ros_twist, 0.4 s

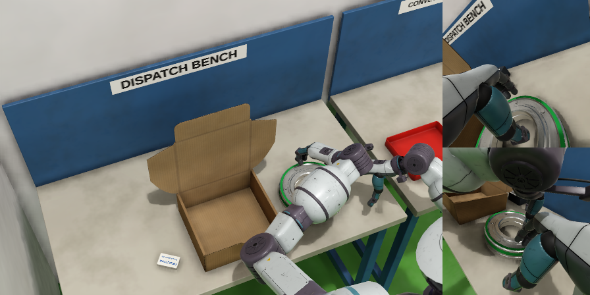R 637 -131 968, -15 31 -94, 82 57 5, 82, tips 22 7 154, 30 109 155, 6 109 154. L 787 -31 965, 19 7 -98, -81 -56 -20, 82, tips 22 -7 154, 30 -110 155, 6 -109 154. Base. Camera -406 607 2610, 63 -16 -76, -26 -97 -2

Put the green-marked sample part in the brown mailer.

right_twist: {linear: {x: 0.063, y: 0.134, z: -0.027}, angular: {x: 0.00, y: 0.01, z: 0.00}}
right_gripper: {position: 0.082}
right_thumb: {thumb_x: 0.000, thumb_y: 0.000, thumb_z: 0.000}
right_index: {index_x: 0.000, index_y: 0.000, index_z: 0.000}
right_middle: {middle_x: 0.000, middle_y: 0.000, middle_z: 0.000}
left_twist: {linear: {x: 0.054, y: 0.121, z: -0.024}, angular: {x: 0.00, y: 0.00, z: 0.00}}
left_gripper: {position: 0.083}
left_thumb: {thumb_x: 0.000, thumb_y: 0.000, thumb_z: 0.000}
left_index: {index_x: 0.000, index_y: 0.000, index_z: 0.000}
left_middle: {middle_x: 0.000, middle_y: 0.000, middle_z: 0.000}
cmd_vel: {linear: {x: 0.000, y: 0.000}, angular: {z: 0.000}}
